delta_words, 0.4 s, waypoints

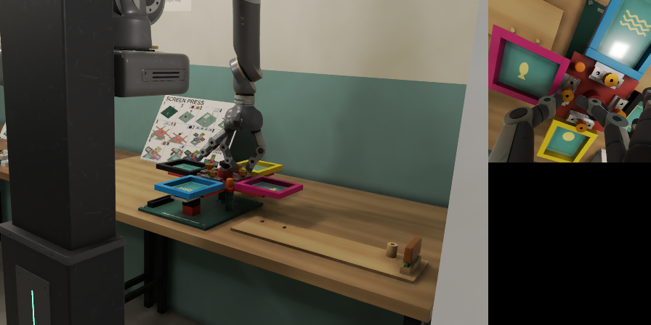R 8 326 1401, 0 100 0, -97 0 25, 23, tips 0 -25 176, 30 125 157, 0 22 178, -30 125 157. Base. Camera 1267, 1 22 97, 100 -5 0

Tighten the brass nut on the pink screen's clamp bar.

R right 1 down 4 near 3 ccw 51 close 9t500505500m500496500r500499500 B500500500
